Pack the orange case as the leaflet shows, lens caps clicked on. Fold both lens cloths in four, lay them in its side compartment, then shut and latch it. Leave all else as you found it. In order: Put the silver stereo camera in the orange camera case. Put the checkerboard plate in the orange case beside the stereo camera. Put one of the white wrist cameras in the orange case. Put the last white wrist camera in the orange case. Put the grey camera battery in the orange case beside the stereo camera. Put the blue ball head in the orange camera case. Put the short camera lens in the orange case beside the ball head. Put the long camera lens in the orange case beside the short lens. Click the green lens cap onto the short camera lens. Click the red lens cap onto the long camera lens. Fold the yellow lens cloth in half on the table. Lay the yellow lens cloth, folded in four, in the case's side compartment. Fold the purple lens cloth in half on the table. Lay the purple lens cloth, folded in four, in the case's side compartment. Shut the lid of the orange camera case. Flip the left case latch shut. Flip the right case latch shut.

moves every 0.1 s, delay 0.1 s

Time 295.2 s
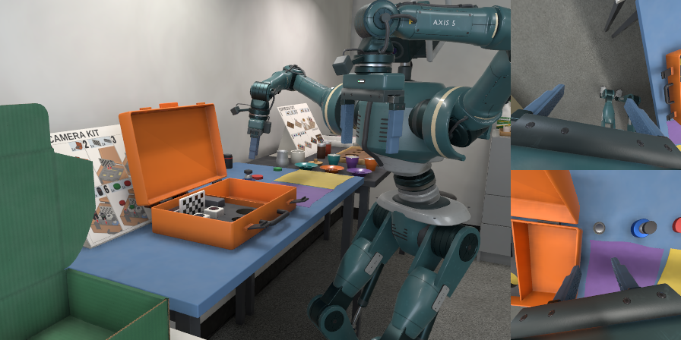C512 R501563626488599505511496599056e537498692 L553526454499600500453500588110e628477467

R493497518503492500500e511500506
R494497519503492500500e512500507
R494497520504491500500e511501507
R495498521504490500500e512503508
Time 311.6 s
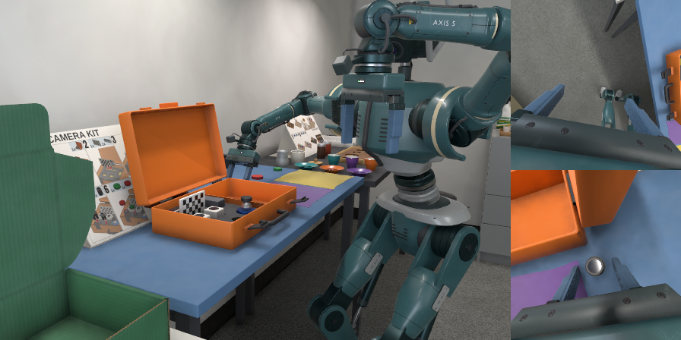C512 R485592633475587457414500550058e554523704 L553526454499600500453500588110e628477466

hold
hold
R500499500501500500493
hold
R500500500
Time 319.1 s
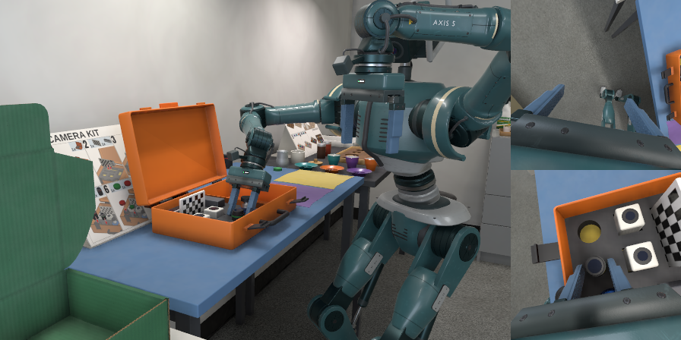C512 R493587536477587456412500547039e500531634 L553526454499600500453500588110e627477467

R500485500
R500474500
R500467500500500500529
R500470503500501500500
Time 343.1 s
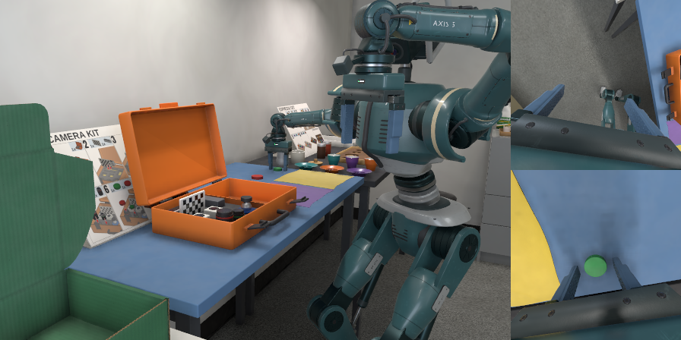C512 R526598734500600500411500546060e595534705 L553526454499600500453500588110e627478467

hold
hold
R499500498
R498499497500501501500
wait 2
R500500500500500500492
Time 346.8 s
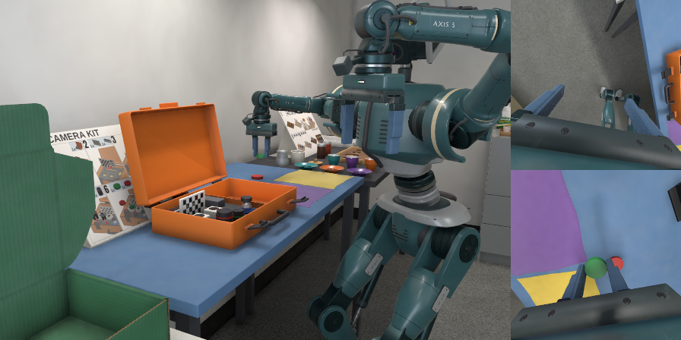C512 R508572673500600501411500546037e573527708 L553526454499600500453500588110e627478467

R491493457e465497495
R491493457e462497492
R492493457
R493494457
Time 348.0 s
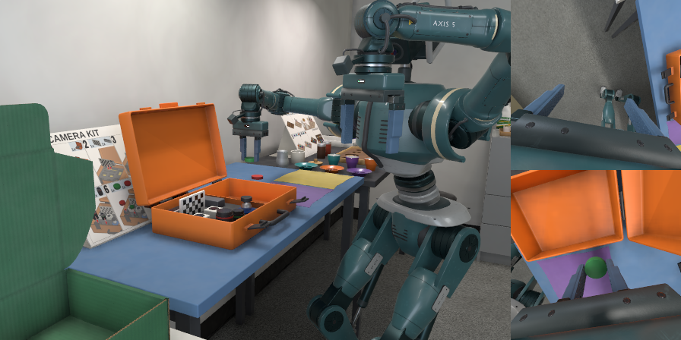C512 R499565615500600501411500546037e522522685 L553526454499600500453500588110e627478467

R494500456500500501500
R495501456
R495500457
R496500457
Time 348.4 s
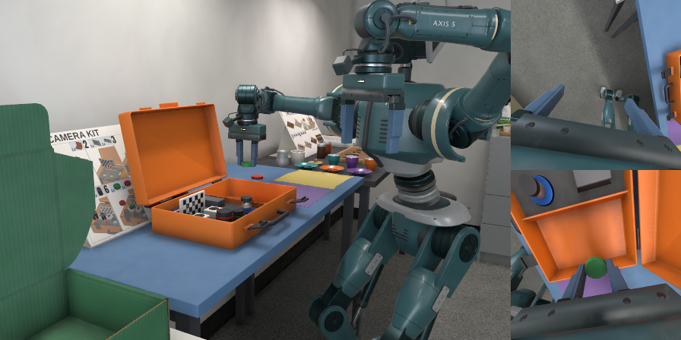C512 R496565596500600501411500546037e510520669 L553526454499600500453500588110e627478467

R496500456
R496500456
R496500457e490494460
R497500457
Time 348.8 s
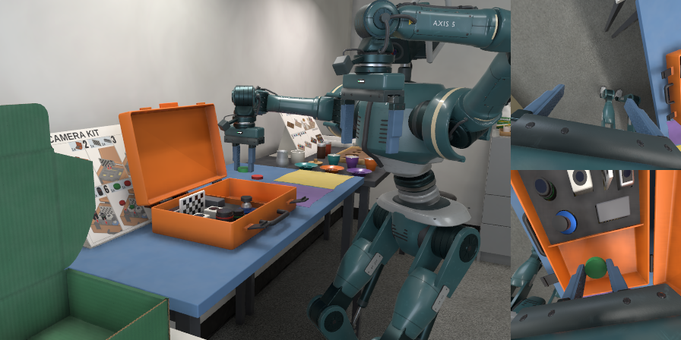C512 R495565576500600501411500546037e502519650 L553526454499600500453500588110e627478467

R498500456
R498502455
R499505454
R500508456
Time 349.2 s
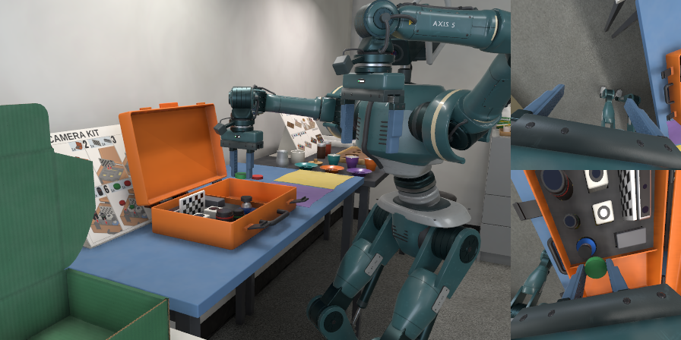C512 R494566557500600501411500546037e500517631 L553526454499600500453500588110e627479467

R500511460
R498515470
R497517481
R497516490
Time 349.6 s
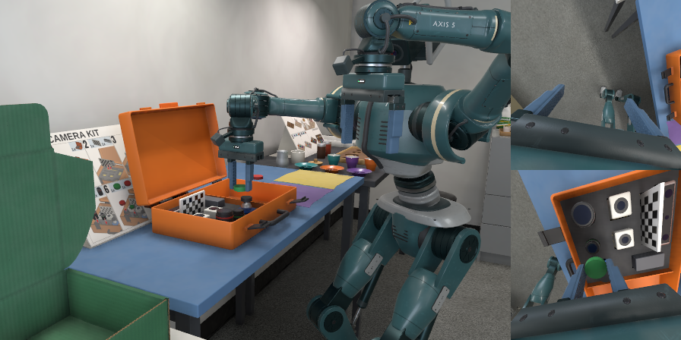C512 R494571539500600501411500546037e502520613 L553526454499600500453500588110e627479467

R498514494500500501500
R499508498
hold
hold
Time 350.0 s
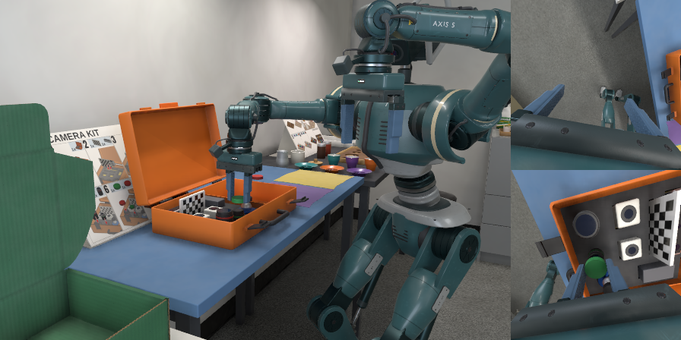C512 R493576536500600501411499546037e502522610 L553526454499600500453500588110e627479467

hold
hold
R499501499
R499502499
R499504499
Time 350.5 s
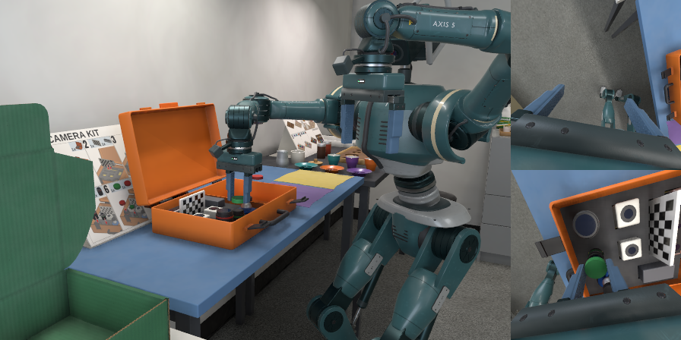C512 R493576536500600501411499546037e502522610 L553526454499600500453500588110e627479467

R499504500
R500504500
R500504500
R500504500
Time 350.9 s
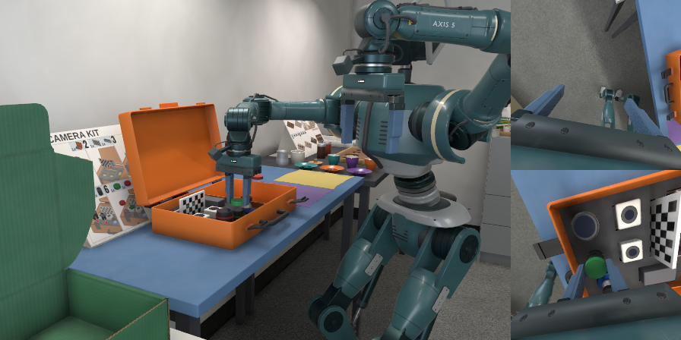C512 R493578536500600501411499546037e502523610 L553526454499600500453500588110e627479467

R500503500
R500503500
R500504500
R500504500
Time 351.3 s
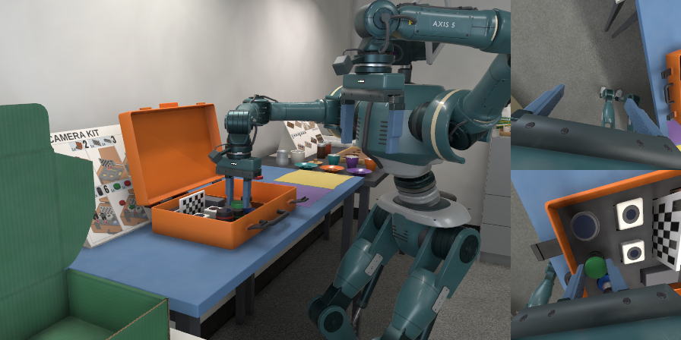C512 R493580536500600501411499546037e502524610 L553526454499600500453500588110e627479467

R500504500
R500504500
R500505500
R500505500
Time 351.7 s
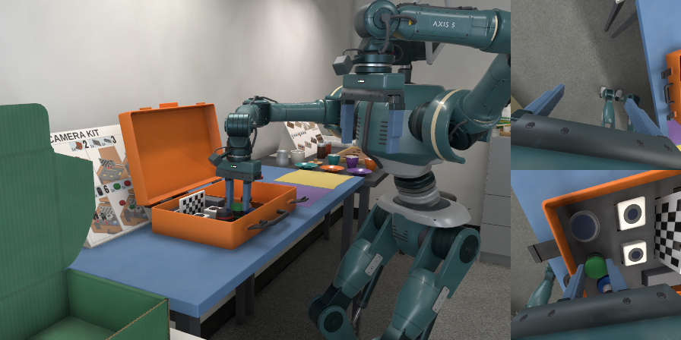C512 R493582536500600501411499546037e502525610 L553526454499600500453500588110e627479467

R500504500
R500504500
R500504500
R500500500
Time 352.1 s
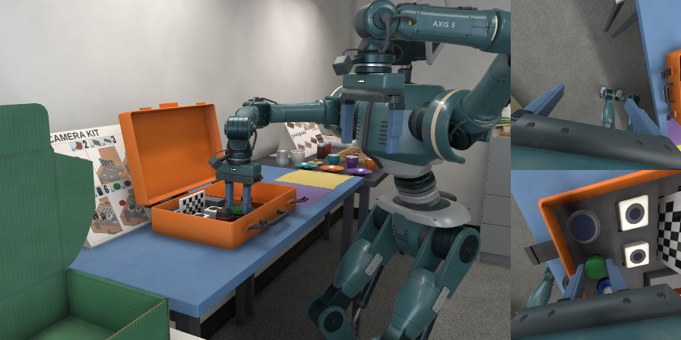C512 R493583536500600500411500546037e502526610 L553526454499600500453500588110e627479467

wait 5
R500501500500500500490
R500503500
R500506500
R500509500
R500511501
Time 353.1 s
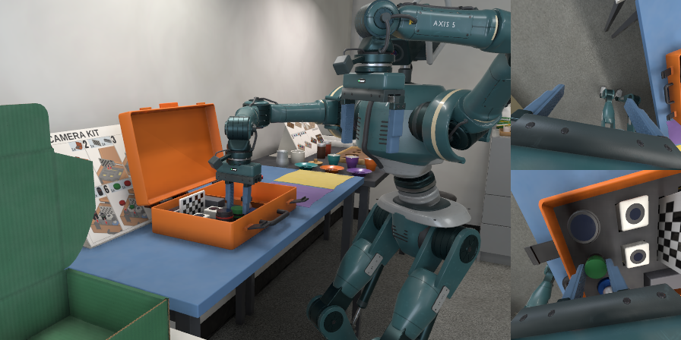C512 R493583536500600500411500546037e502526610 L554526454499600500453500588110e627479467

R500513501
R500514501
R500514501
R500514500
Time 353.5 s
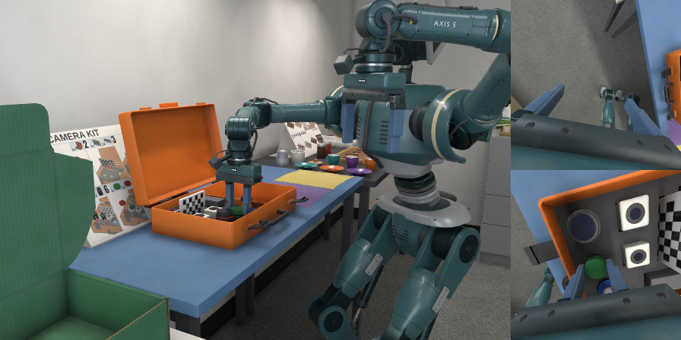C512 R493584536499600500411499546037e502526610 L554526454499600500453500588110e627479467

R500515500
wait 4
R500514500
R500513500
R500511500
R500510500
hold
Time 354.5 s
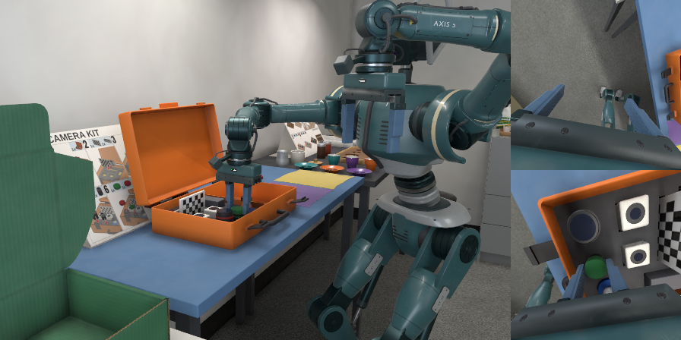C512 R493584536499600500411499546037e502526610 L554526454499600500453500588110e627479467

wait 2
R500507500
R500505500
R500502500
R500500500
R500497500
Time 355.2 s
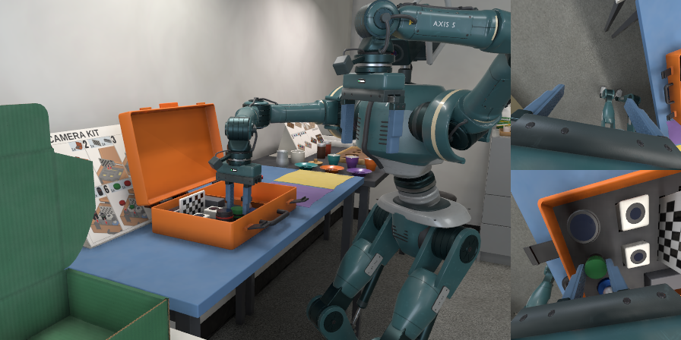C512 R493584536500600500411499546037e502526610 L554526454499600500453500588110e627479467

R500495500
hold
hold
hold
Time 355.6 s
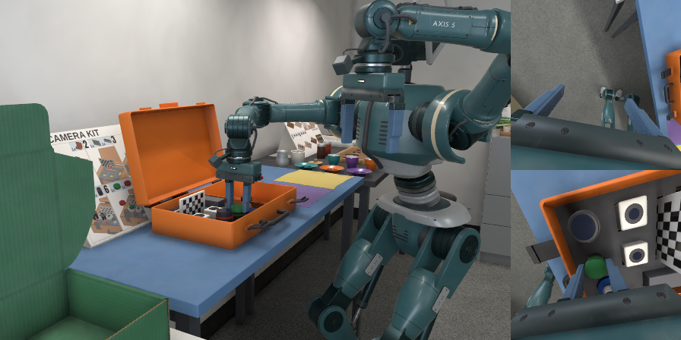C512 R493582536500600501411499546037e502525610 L553526454499600500453500588110e627479467

R500501500
R500503500
R500504500
R500503500
hold
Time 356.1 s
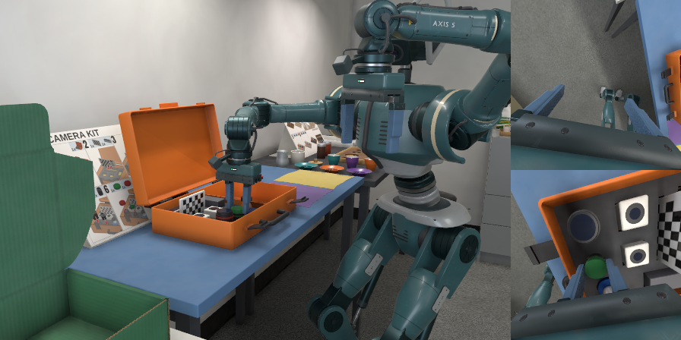C512 R493583536500600501411500546037e502526610 L553526454499600500453500588110e627479467

hold
R500500500500500500510
hold
hold
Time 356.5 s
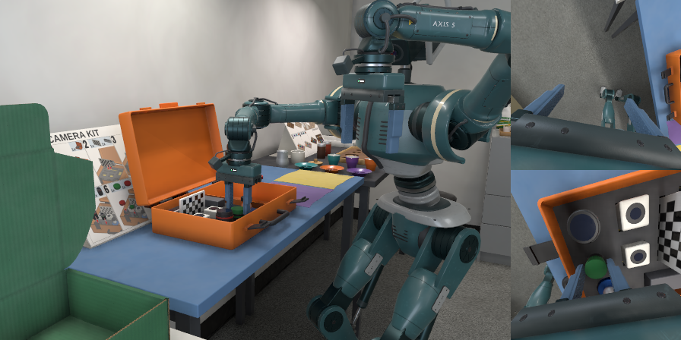C512 R493584536500600501411500546044e502526610 L553526454499600500453500588110e627479467

hold
R500496500
R500487500
R500477500
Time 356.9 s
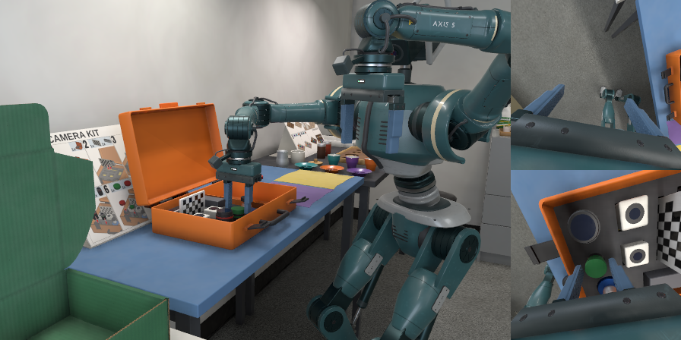C512 R493582536500600501411499546047e502526610 L553526454499600500453500588110e627479467

R500470500
R500472503500500500523
R501483507
R501490515
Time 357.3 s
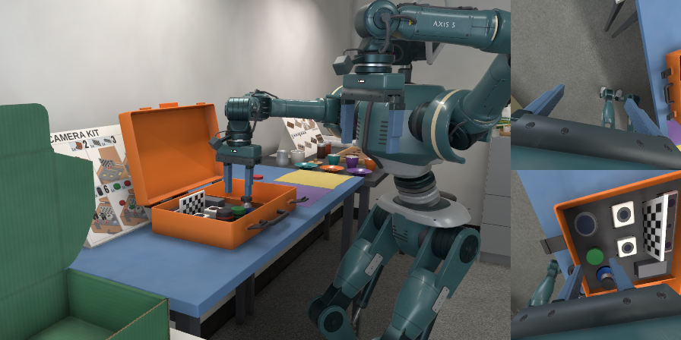C512 R493571537499600500411499546053e502520610 L554526454499600500453500588110e627479467

R502492524
R503493533
R503495540
R503496545500500499500
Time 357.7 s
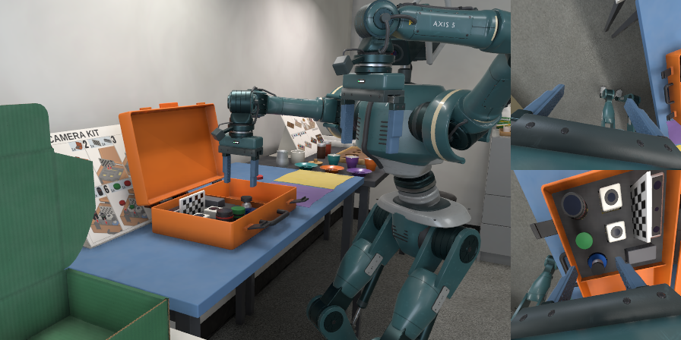C512 R494567549499600500411499546070e500518621 L553526454499600500453500588110e627479467

R504496550
R504496553500500499500
R504497554
R504498553
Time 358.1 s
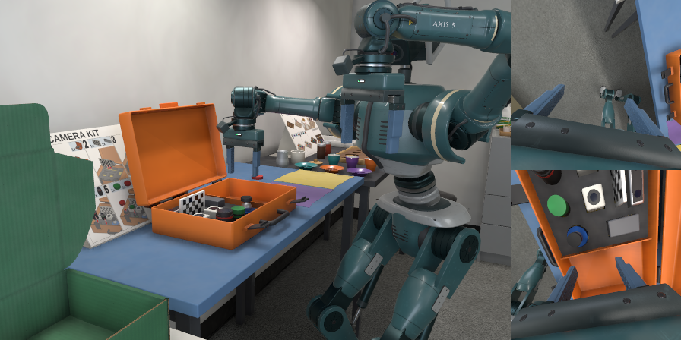C512 R495566571500600500411500546070e501519643 L553526454499600500453500588110e627479467

R504499552
R504499549
R503500545
R503501542
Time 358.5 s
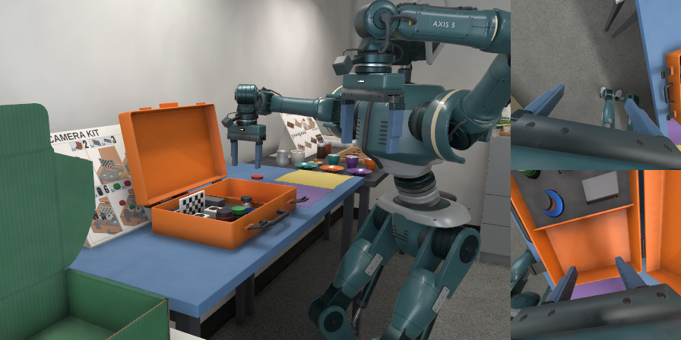C512 R496565594500600500411500546070e508520665 L553526454499600500453500588110e627479467

R503502542
R503502542
R503503542
R503503542
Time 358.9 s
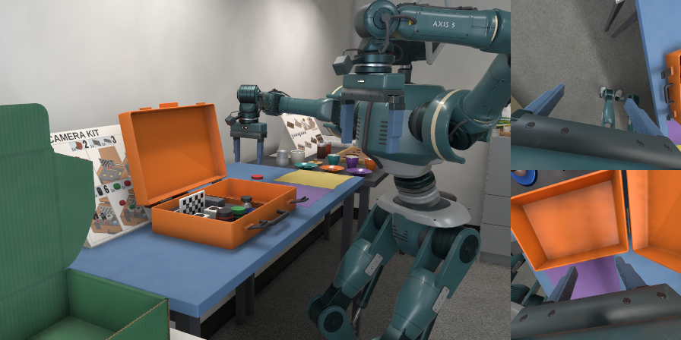C512 R498566612500600500411500546070e518522681 L553526454499600500453500588110e627479467

R503504542
R503505542500500499500
R503505541
R503506541500500500500
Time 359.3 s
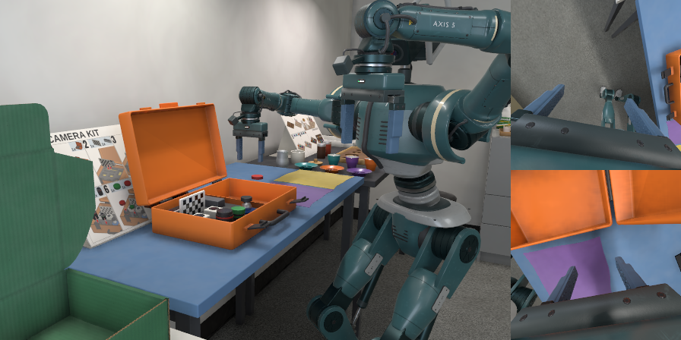C512 R499568631500600500411500546070e533524694 L553526454499600500453500588110e627479467

R503506541
R504507541e535505515 Le500500500
R503507541e533506512
R503507541e532504510
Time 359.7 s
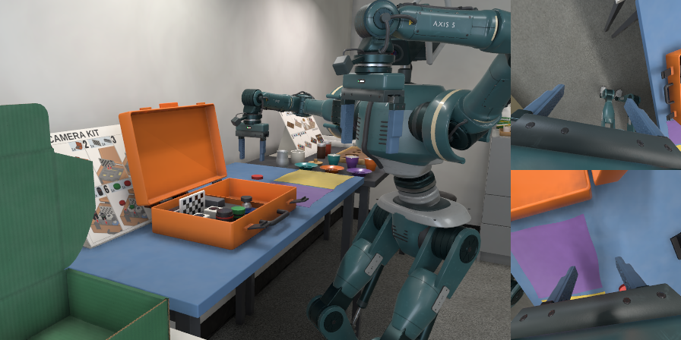C512 R500571649500600499411500546070e549525703 L553526454499600500453500588110e627479467

R504508541e531503508
R504509542
R502510543
R502512544
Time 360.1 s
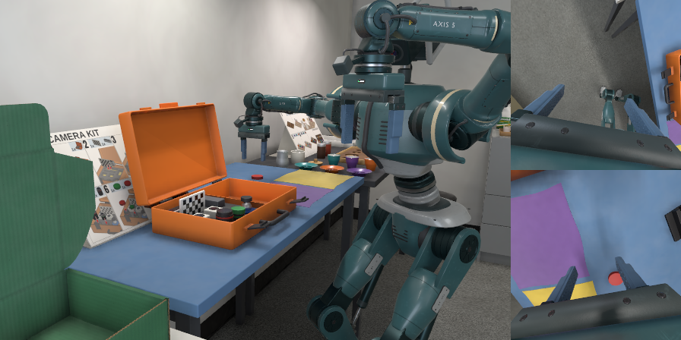C512 R501574668500600500411500546070e563527707 L553526454499600500453500588110e627479467

R503514544e522501502
R504517541e519503501
R505520535e514503500
R505521526
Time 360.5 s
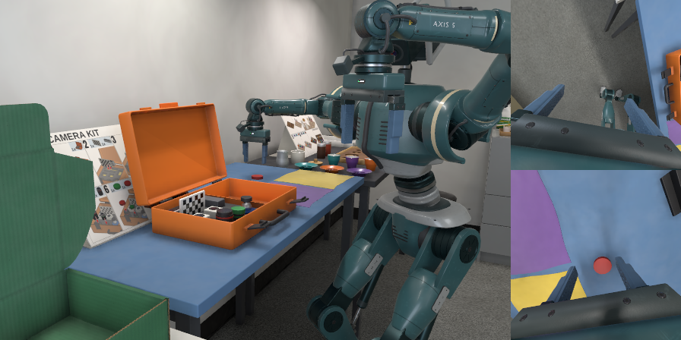C512 R502581686500600499411500546070e573527708 L553526454499600500453500588110e627479467

R505522515
R505520508
R503516504
R501510502
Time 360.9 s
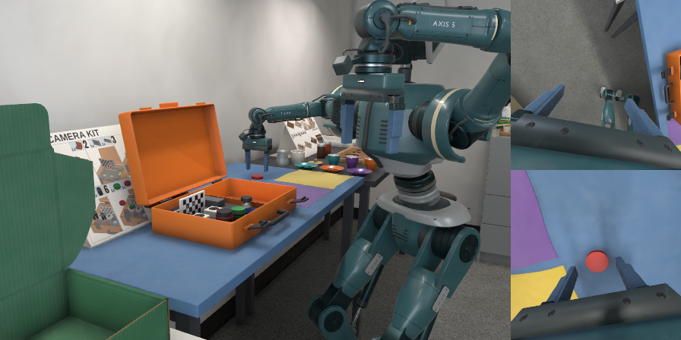C512 R504590693500600500411500546070e577527708 L553526454499600500453500588110e627478467

R500504501
hold
hold
R500505500
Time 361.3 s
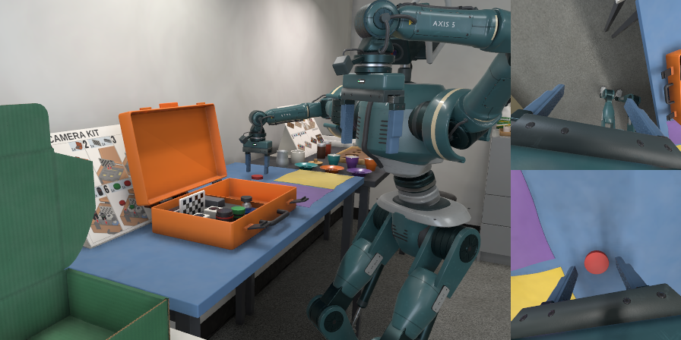C512 R504592693500600500411500546070e577527708 L553526454499600500453500588110e627478467

R500511501
R500513502501499500500
R500512502e499503500
R500507501
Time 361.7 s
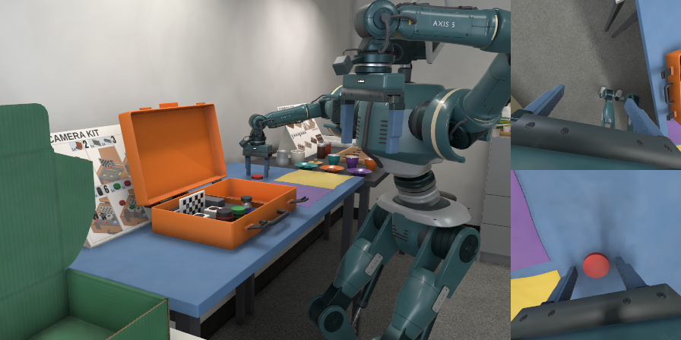C512 R504597694500600500411500545070e576527708 L553526454499600500453500588110e627478467

R500502500
R500500500500500500492
hold
R500500500500500499492
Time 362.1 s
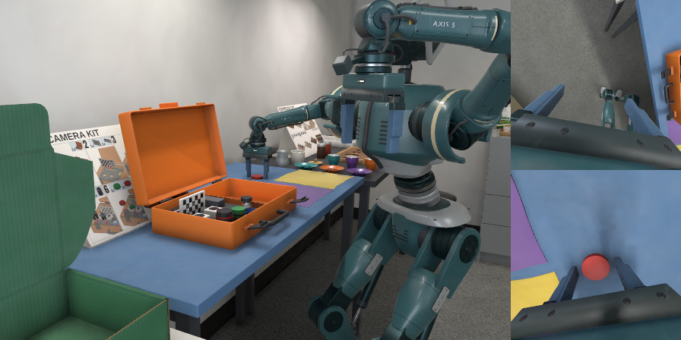C512 R504598694500600500411500545062e576528708 L553526454499600500453500588110e627479467

R500500500500500499492
R500500500500500500492
R500500500500500500492
R500500500500500500492
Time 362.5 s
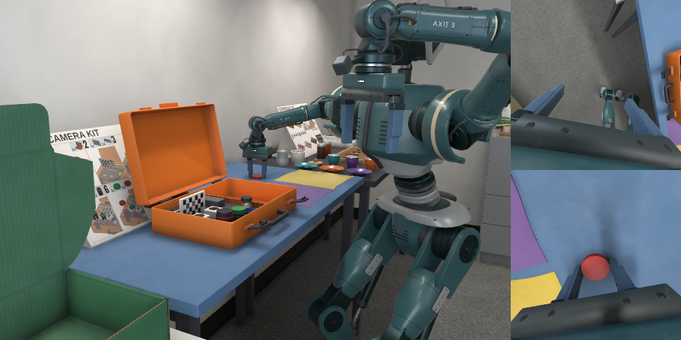C512 R504598694500600500411500545048e576528708 L553526454499600500453500588110e627479467

hold
hold
R500500500500500500492
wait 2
R500491499
R500480498
R499471495
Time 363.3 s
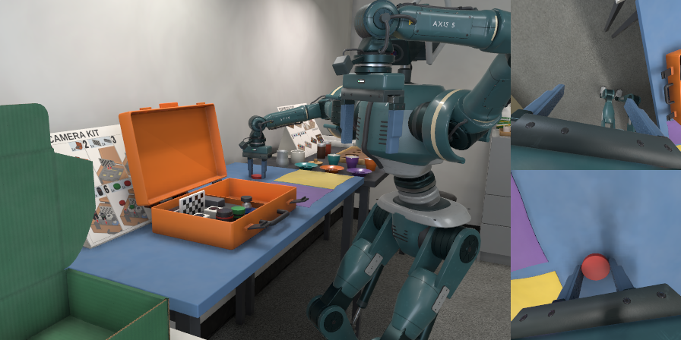C512 R504596694501600500411500545047e576528708 L553526454499600500453500588110e627479467

R498467490e499501500
R498469481
R497473473
R496478463499500500500
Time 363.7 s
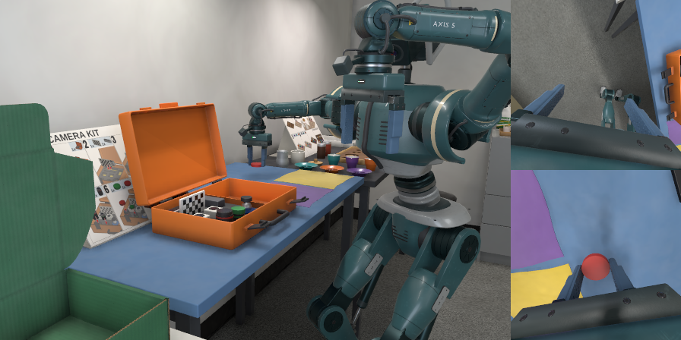C512 R504583689500600501411500545047e576527708 L553526454499600500453500588110e627479467

R496481454
R496484449e472501497
R495486448e467500496
R495487450e464498493
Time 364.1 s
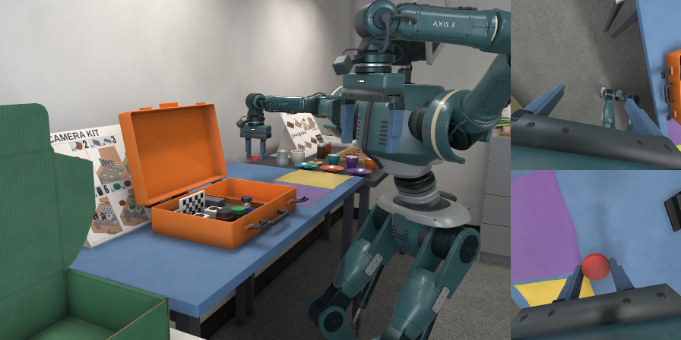C512 R502574670500600500411500545047e567527707 L553526454499600500453500588110e627479467

R496489452e463498491
R495490453
R495491454
R495491454
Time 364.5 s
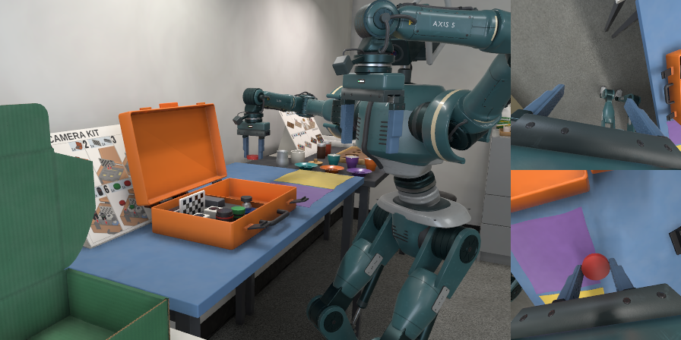C512 R501569648500600500411500545047e550526703 L553526454499600500453500588110e627479467

R496491453
R495492453
R495494453
R495495453
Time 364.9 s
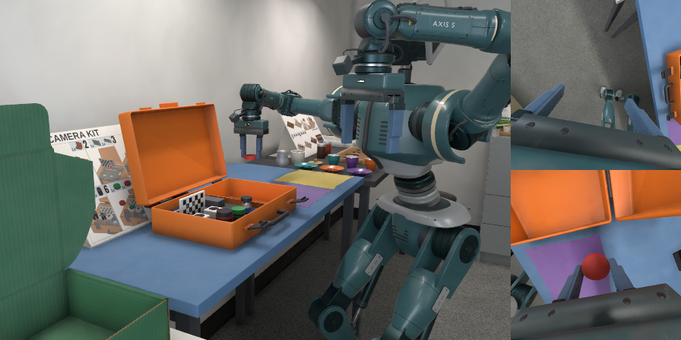C512 R499565628501600500411500545047e532524693 L553526454499600500453500588110e627479467

R495496453e465492465
R495498453500500501500
R495499453
R496500453
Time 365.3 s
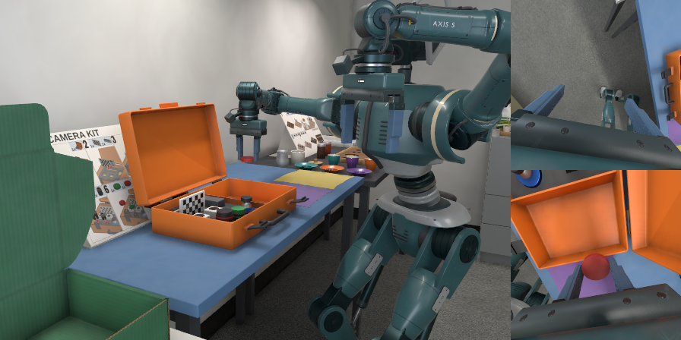C512 R497563607500600501411500545047e516521678 L553526454499600500453500588110e627479467

R496500453
R496500453
R496500453
R496500454e486495455
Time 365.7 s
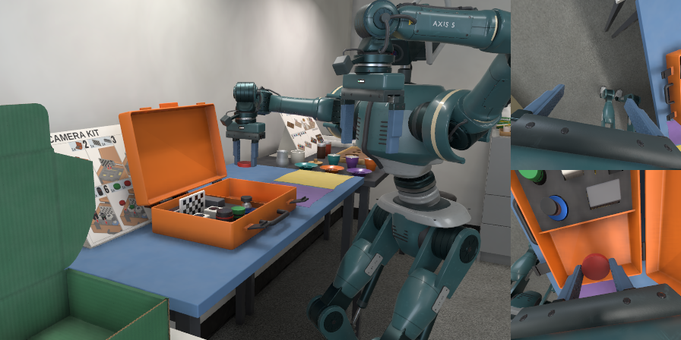C512 R496563586500600500411500545047e505520659 L553526454499600500453500588110e627479467

R495500454e490494457
R494500454
R494500453
R494499453
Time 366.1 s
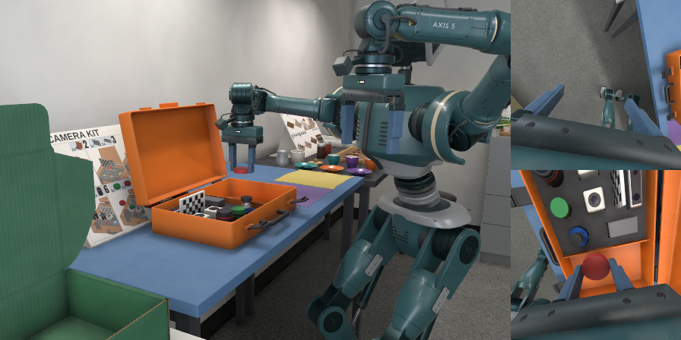C512 R494563565501600500411500545047e500518639 L554526454499600500453500588110e627479467

R493500455
R491501454
R489503453500500501500
R488505454
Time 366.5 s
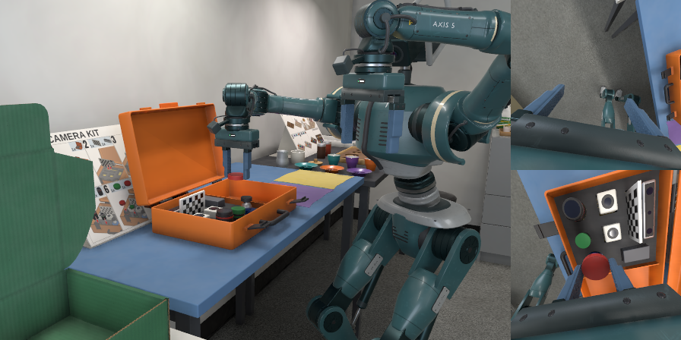C512 R491563544501600500411501545047e501517617 L553526454499600500453500588110e627479467

R488508456
R490512466
R493514477
R494515487
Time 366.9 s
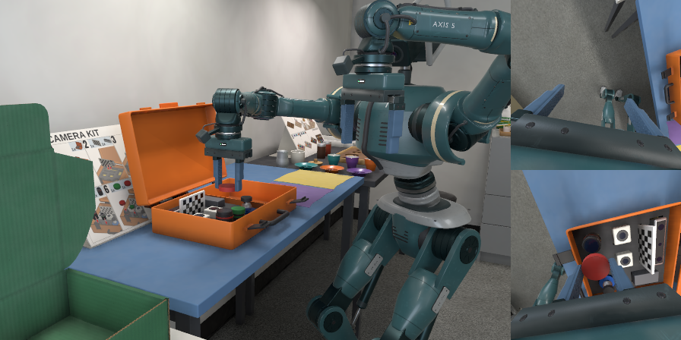C512 R487567525501600501411500545047e508518596 L553526454499600500453500588110e627479467

R496513493
R499508497
hold
hold
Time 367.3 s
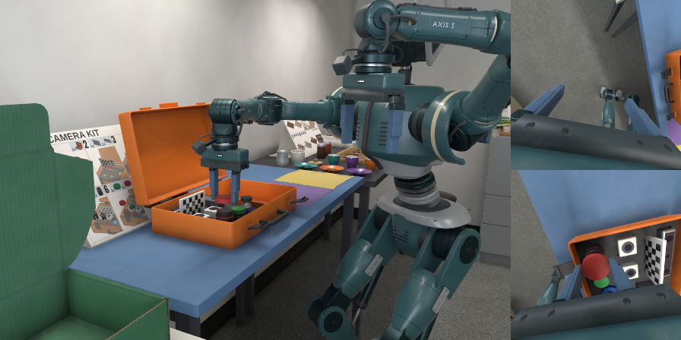C512 R485572521500600500411500545047e510521591 L553526454499600500453500588110e627479467

hold
hold
R500501500
R499503499
R499504499
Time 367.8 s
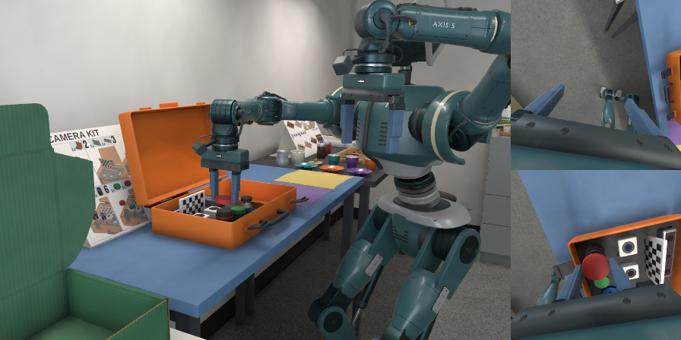C512 R485572521500600500411500545047e510521591 L553526454499600500453500588110e627479467

R500504500
R500504500
R500504500
R500504500
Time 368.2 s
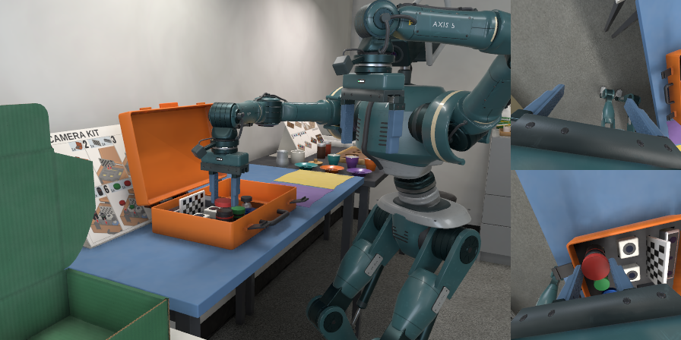C512 R485574521500600500411500545047e510522591 L553526454499600500453500588110e627479467

R500504500
R500504500
R500504500
R500504500
